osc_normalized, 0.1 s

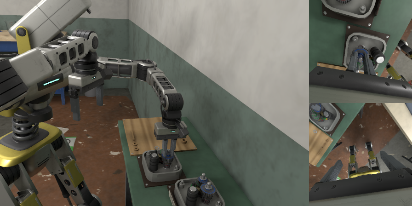R 289 -38 288, 0 0 -100, 0 -100 0, 110. L 513 131 85, 0 -1 -100, -82 -57 1, 18. Base. Camera 719 -609 621, -32 86 -40, 93 37 5

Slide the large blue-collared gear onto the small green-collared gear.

[0.000, 0.000, 0.000, 0.000, 0.000, 0.000, -1.00, 0.000, 0.000, 0.000, 0.000, 0.000, 0.000, 0.50, 0.000, 0.000, 0.000]
